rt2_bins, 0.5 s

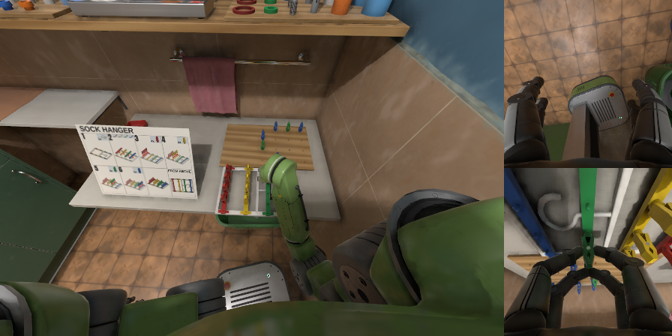R 466 -163 879, 51 -9 -86, 22 97 2, 11, tips 18 -12 146, 18 15 146, -18 6 143, -18 -4 143. L 83 440 684, 0 0 -100, 91 -42 0, 126, tips 18 74 147, 18 -74 147, -18 -74 147, -18 74 147. Base. Head -12 54. Camera 102 -14 1468, 57 -12 -81, -20 -98 0

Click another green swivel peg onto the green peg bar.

0 127 129 122 128 128 128 255 128 130 127 128 127 127 128 126 126 128 129 127 127 128 128 128 128 128 0 128 128 128 128 128 128 128 128 128 128 128 128 128 128 128 128 128
